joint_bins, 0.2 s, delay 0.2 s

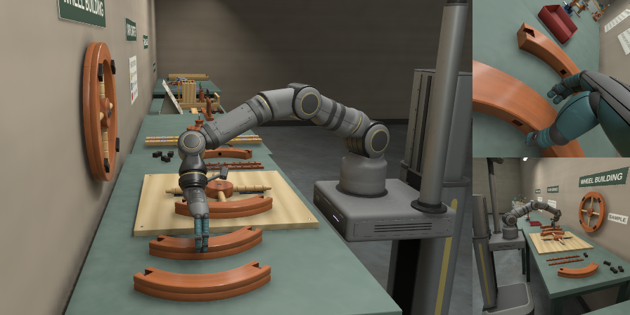R joints -19 57 -1 57 42 61 -91, 553 276 38, 0 0 -100, -1 100 0, 58, tips 13 4 105, 18 75 106, 4 74 105. Torso joints 523. Base. Camera 600 1163 463, -13 -96 -26, -99 13 1

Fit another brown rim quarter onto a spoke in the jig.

128 128 128 128 128 128 128 87 128 128 127 128 124 127 128 129 127 128 128 128 128
